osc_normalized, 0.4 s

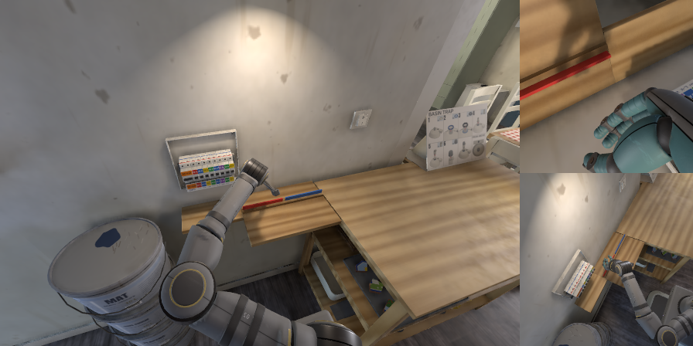R 595 -52 1019, 59 -71 -38, 34 64 -69, 17, tips 13 25 104, 17 54 106, 3 54 105. Base. Head -17 38. Camera 22 134 1527, 75 -23 -62, -29 -96 0

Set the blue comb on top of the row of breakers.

[-0.014, -0.257, -0.103, 0.369, -0.073, -0.274, 0.57, 0.000, 0.000, 0.000, 0.000, 0.000, 0.000, 0.000, 0.006, 0.000, 0.000, 0.000, 0.000, 0.000, 0.000]
